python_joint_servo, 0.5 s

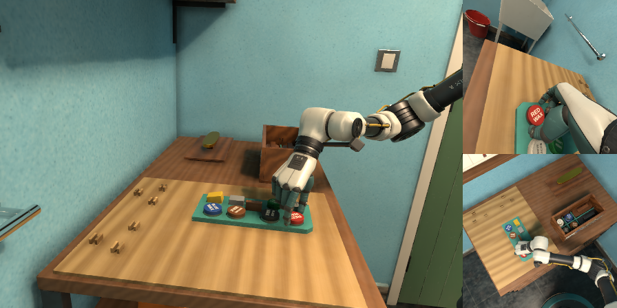R joints 3 44 98 50 -62 -9, 462 -426 38, 0 0 -100, 97 24 0, 32, tips 15 14 124, 15 79 126, 7 43 72, -10 41 62, -22 40 57. Torso joints 385. Base. Camera 980 -19 395, -59 -74 -32, -79 61 5
arm.servo_j([0.059, 0.766, 1.713, 0.873, -1.081, -0.163])
arm.gripper.move(0.032)
arm.move_thumb(0.015, 0.014, 0.124)
arm.move_index(0.015, 0.079, 0.126)
arm.move_middle(0.007, 0.043, 0.072)
arm.move_ring(-0.010, 0.041, 0.062)
arm.move_little(-0.022, 0.040, 0.057)
torso.move(0.385)
base.move(0.000, 0.000, 0.000)

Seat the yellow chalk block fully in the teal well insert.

arm.servo_j([0.184, 0.803, 1.728, 1.020, -1.232, -0.311])
arm.move_index(0.015, 0.080, 0.126)
arm.move_middle(0.007, 0.043, 0.074)
arm.move_ring(-0.010, 0.041, 0.066)
arm.move_little(-0.022, 0.040, 0.058)
